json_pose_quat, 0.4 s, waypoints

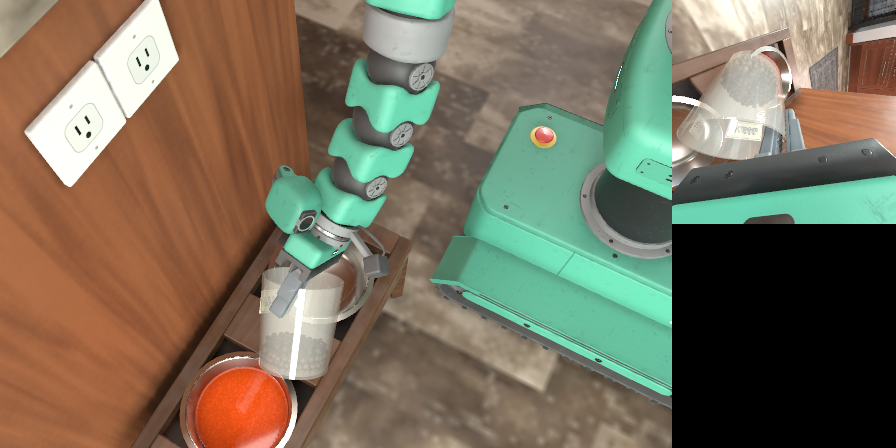R 404 496 412, 15 73 -67, 4 67 74, 6. Camera 193 707 1219, 23 -39 -89, -88 -48 -1
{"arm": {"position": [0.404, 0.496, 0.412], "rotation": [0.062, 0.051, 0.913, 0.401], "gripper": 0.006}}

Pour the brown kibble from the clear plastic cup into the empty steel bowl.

{"arm": {"position": [0.405, 0.498, 0.410], "rotation": [0.062, 0.076, 0.903, 0.418], "gripper": 0.005}}
